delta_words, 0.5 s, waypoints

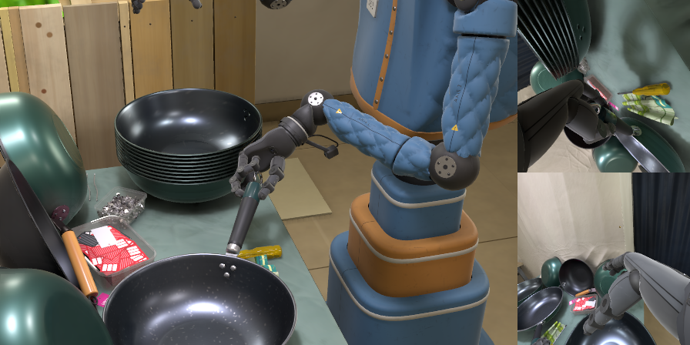R -177 589 1685, 14 64 -75, -94 -15 -30, 96, tips 17 -13 122, 29 106 123, 6 107 125, -18 107 121. L 1 873 1398, -26 34 -90, 82 -41 -39, 24, tips 20 -26 123, 25 -67 125, 6 -66 125, -14 -43 56. Camera 1008, 1 51 86, 100 -1 0

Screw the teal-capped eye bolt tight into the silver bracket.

R right 0 L right 0 tipnear 3 cw 4 tipright 11 close 15t497468488i499517495m500516493r500500500
